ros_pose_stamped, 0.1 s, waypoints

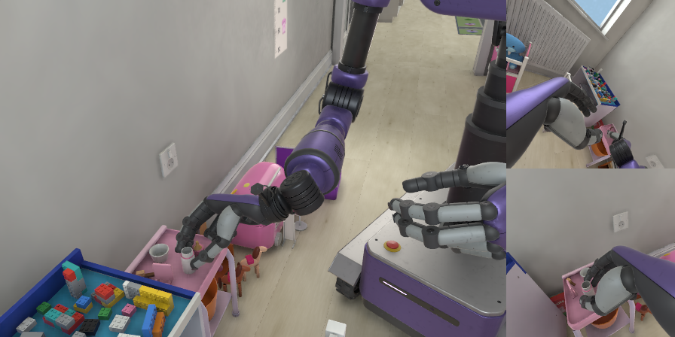R 734 -450 346, 74 -15 -66, -19 -98 0, 40, tips 26 49 217, 42 114 219, 11 115 219, -17 70 116, -37 68 105. L 529 3 630, 20 -93 -31, -96 -25 13, 53, tips 26 -42 218, 42 -121 220, 11 -122 219, -17 -71 116, -37 -69 104. Camera 1165 252 1078, -59 -62 -51, -71 70 -4
right_pose: {position: {x: 0.7336, y: -0.4501, z: 0.3463}, orientation: {x: 0.907, y: -0.089, z: 0.411, w: 0.040}}
right_gripper: {position: 0.0395}
right_thumb: {thumb_x: 0.0264, thumb_y: 0.0491, thumb_z: 0.2175}
right_index: {index_x: 0.0416, index_y: 0.1144, index_z: 0.2193}
right_middle: {middle_x: 0.0114, middle_y: 0.1152, middle_z: 0.2189}
right_ring: {ring_x: -0.0171, ring_y: 0.0702, ring_z: 0.1161}
right_little: {little_x: -0.0369, little_y: 0.0683, little_z: 0.1046}
left_pose: {position: {x: 0.5288, y: 0.0030, z: 0.6302}, orientation: {x: 0.661, y: -0.465, z: 0.433, w: 0.400}}
left_gripper: {position: 0.0532}
left_thumb: {thumb_x: 0.0260, thumb_y: -0.0424, thumb_z: 0.2176}
left_index: {index_x: 0.0416, index_y: -0.1214, index_z: 0.2196}
left_middle: {middle_x: 0.0115, middle_y: -0.1222, middle_z: 0.2189}
left_ring: {ring_x: -0.0170, ring_y: -0.0706, ring_z: 0.1158}
left_little: {little_x: -0.0375, little_y: -0.0687, little_z: 0.1040}

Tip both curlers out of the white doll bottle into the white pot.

right_pose: {position: {x: 0.7338, y: -0.4498, z: 0.3452}, orientation: {x: 0.909, y: -0.088, z: 0.406, w: 0.041}}
right_gripper: {position: 0.0325}
right_thumb: {thumb_x: 0.0263, thumb_y: 0.0518, thumb_z: 0.2175}
right_index: {index_x: 0.0417, index_y: 0.1098, index_z: 0.2193}
right_middle: {middle_x: 0.0113, middle_y: 0.1113, middle_z: 0.2189}
right_ring: {ring_x: -0.0173, ring_y: 0.0702, ring_z: 0.1159}
right_little: {little_x: -0.0366, little_y: 0.0686, little_z: 0.1041}
left_pose: {position: {x: 0.5288, y: 0.0029, z: 0.6304}, orientation: {x: 0.661, y: -0.466, z: 0.433, w: 0.400}}
left_gripper: {position: 0.0537}
left_thumb: {thumb_x: 0.0261, thumb_y: -0.0420, thumb_z: 0.2176}
left_index: {index_x: 0.0417, index_y: -0.1216, index_z: 0.2197}
left_middle: {middle_x: 0.0115, middle_y: -0.1225, middle_z: 0.2190}
left_ring: {ring_x: -0.0171, ring_y: -0.0706, ring_z: 0.1161}
left_little: {little_x: -0.0371, little_y: -0.0687, little_z: 0.1040}
